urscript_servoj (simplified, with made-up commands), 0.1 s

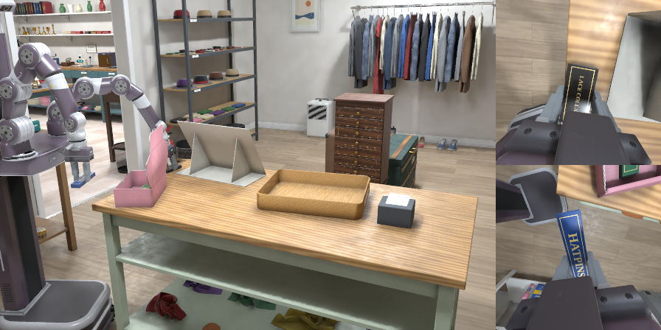R joints 9 10 19 131 1 21 -99, 318 -226 944, -1 1 -100, 100 -1 -1, 33. L joints 19 50 26 76 -35 19 74, 511 386 799, 14 24 -96, 87 -49 1, 53. Torso joints 708. Base. Camera 1098 -1895 1514, -8 95 -30, 100 7 -2
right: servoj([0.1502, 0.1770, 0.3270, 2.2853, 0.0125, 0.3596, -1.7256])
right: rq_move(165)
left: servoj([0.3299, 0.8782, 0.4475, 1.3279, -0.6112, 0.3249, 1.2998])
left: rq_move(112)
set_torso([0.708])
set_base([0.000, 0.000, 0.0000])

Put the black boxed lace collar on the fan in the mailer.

right: rq_move(255)
left: servoj([0.3300, 0.8800, 0.4456, 1.3273, -0.6079, 0.3264, 1.2962])
left: rq_move(139)
set_base([0.000, 0.000, -0.0001])
